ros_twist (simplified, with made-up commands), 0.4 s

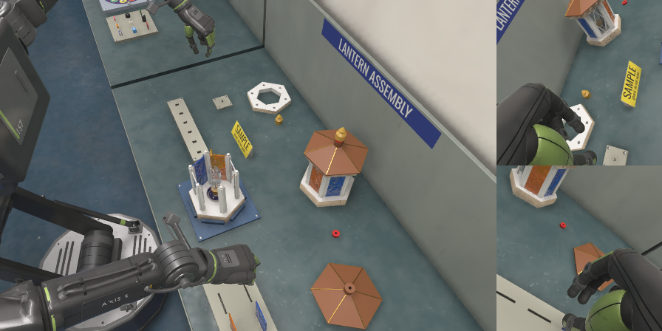R 551 -349 938, 4 3 -100, 95 31 5, 18, tips 15 30 125, 24 63 125, 7 63 125, -10 40 66, -21 39 59. L 500 339 1012, 0 0 -100, -87 50 0, 12, tips 15 -27 125, 15 -66 125, 6 -43 74, -10 -40 66, -22 -39 59. Base. Camera 547 -664 1731, 6 60 -80, 100 -10 0

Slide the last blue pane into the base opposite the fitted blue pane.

right_twist: {linear: {x: 0.106, y: -0.161, z: -0.052}, angular: {x: -0.03, y: -0.04, z: 0.02}}
right_gripper: {position: 0.018}
right_thumb: {thumb_x: 0.000, thumb_y: 0.000, thumb_z: 0.000}
right_index: {index_x: 0.000, index_y: 0.000, index_z: 0.000}
right_middle: {middle_x: 0.000, middle_y: 0.000, middle_z: 0.000}
right_ring: {ring_x: 0.000, ring_y: 0.000, ring_z: 0.000}
right_little: {little_x: 0.000, little_y: 0.000, little_z: 0.000}
left_twist: {linear: {x: 0.001, y: -0.001, z: 0.000}, angular: {x: 0.00, y: 0.00, z: 0.00}}
left_gripper: {position: 0.012}
left_thumb: {thumb_x: 0.000, thumb_y: 0.000, thumb_z: 0.000}
left_index: {index_x: 0.000, index_y: 0.000, index_z: 0.000}
left_middle: {middle_x: 0.000, middle_y: 0.000, middle_z: 0.000}
left_ring: {ring_x: 0.000, ring_y: 0.000, ring_z: 0.000}
left_little: {little_x: 0.000, little_y: 0.000, little_z: 0.000}
cmd_vel: {linear: {x: 0.000, y: 0.000}, angular: {z: 0.000}}
